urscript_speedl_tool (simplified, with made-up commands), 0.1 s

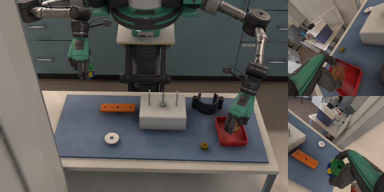R -231 800 1034, 0 100 2, -4 2 -100, 52, tips 14 13 124, 24 80 125, 7 80 125, -10 43 56, -22 42 51. L 324 928 873, 0 100 0, 54 0 84, 45, tips 15 -18 124, 24 -78 125, 6 -77 125, -10 -43 56, -22 -42 51. Base. Camera 1808, -1 67 75, 100 1 0

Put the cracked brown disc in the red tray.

right: speedl(in_tool([0.000, 0.000, 0.000, 0.00, 0.00, 0.00]), a=5)
right: rq_move(158)
right: set_thumb([0.000, 0.000, 0.000])
right: set_index([0.000, 0.000, 0.000])
right: set_middle([0.000, 0.000, 0.000])
right: set_ring([0.000, 0.000, 0.000])
right: set_little([0.000, 0.000, 0.000])
left: speedl(in_tool([0.004, 0.001, 0.066, 0.00, 0.00, 0.00]), a=5)
left: rq_move(174)
left: set_thumb([0.000, 0.000, 0.000])
left: set_index([0.000, 0.000, 0.000])
left: set_middle([0.000, 0.000, 0.000])
left: set_ring([0.000, 0.000, 0.000])
left: set_little([0.000, 0.000, 0.000])
set_base([0.000, 0.000, 0.00])
